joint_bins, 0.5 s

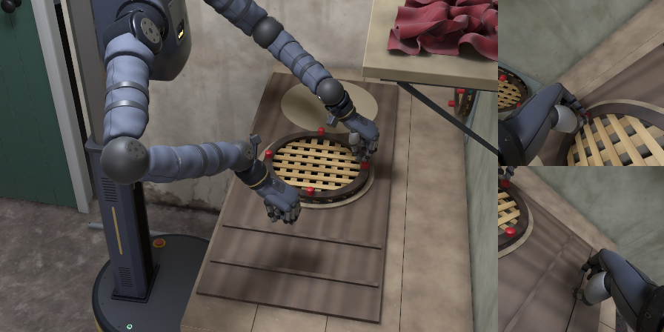R joints 32 74 -71 121 18 -50 75, 430 -317 125, 0 0 -100, 100 -5 0, 14, tips 15 26 124, 15 67 126, 6 43 74, -10 40 66, -21 39 60. L joints 47 9 -67 69 15 -64 58, 617 1 91, 0 0 -100, -100 6 0, 0, tips 15 -38 124, 16 -55 126, 6 -44 74, -10 -40 66, -22 -39 59. Torso joints 860. Base. Camera 541 -1525 1285, -12 76 -63, 99 15 -1

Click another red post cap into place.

129 127 128 127 129 128 127 37 128 128 128 128 128 128 128 128 128 128 128 128 128 128 128 126 124 129 106 127 147 124 1 128 128 128 128 128 128 128 128 128 128 128 128 128 128 128 128 128 128 128
